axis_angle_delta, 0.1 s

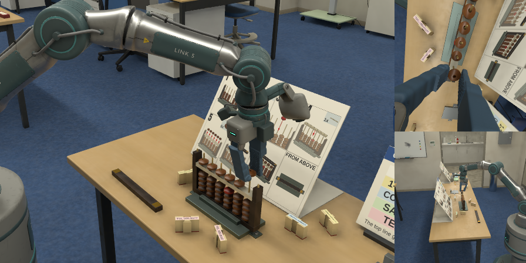R 617 -402 158, 13 3 -99, 98 18 13, 24. Base. Camera 54 -1127 709, 44 78 -45, 87 -49 1

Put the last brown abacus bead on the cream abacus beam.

position: 0.0 0.0 -1.3; rotation: -0.70 0.71 0.00 0.7; gripper: 1.3
base: 0.0 0.0 0.0
